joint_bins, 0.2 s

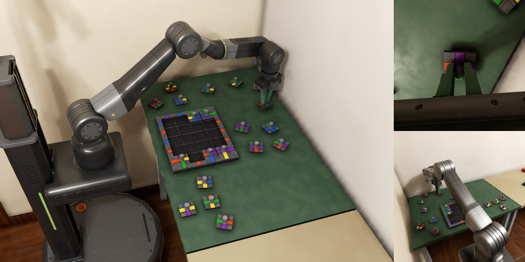R joints -12 67 34 0 78 -100, 781 85 36, 0 0 -100, 93 37 0, 14. Torso joints 389. Base. Camera 143 -1078 1079, 20 70 -69, 96 -28 0

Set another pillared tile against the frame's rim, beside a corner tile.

129 122 127 128 136 153 21 128 128 128 128
